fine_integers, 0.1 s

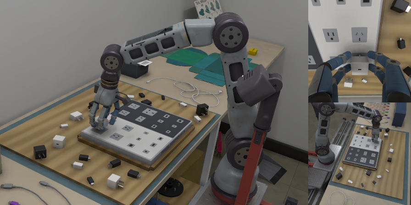R 780 207 84, 9 0 -100, -1 100 0, 37, tips 19 -27 147, 18 27 147, -18 28 147, -18 -28 147. Base. Camera 108 1214 789, 39 -81 -45, -87 -48 11
77969,20734,8435,-133,30562,-12,3714,1880,-2658,14672,1842,2655,14697,-1842,2818,14705,-1842,-2827,14725,0,0,0

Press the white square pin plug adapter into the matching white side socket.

77932,20746,8385,-132,30550,-22,3710,1880,-2650,14724,1842,2666,14704,-1842,2165,14505,-1842,-2127,14513,11,-12,1
